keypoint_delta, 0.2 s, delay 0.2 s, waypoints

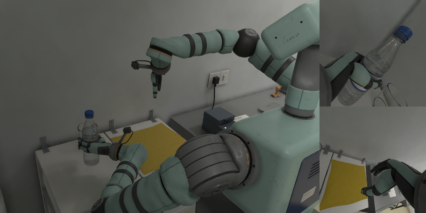R 14 403 896, 0 100 0, 7 0 100, 49, tips 13 10 105, 18 71 106, 3 72 105. L -224 591 856, -57 7 82, 82 0 57, 40, tips 12 -16 104, 17 -73 107, 3 -65 105. Camera 708, 3 46 89, 100 -7 0

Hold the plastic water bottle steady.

R500510506479500500521500500t500496500i500502500m501500500 L591500530487500493510500508t502479496i500506501m501512497
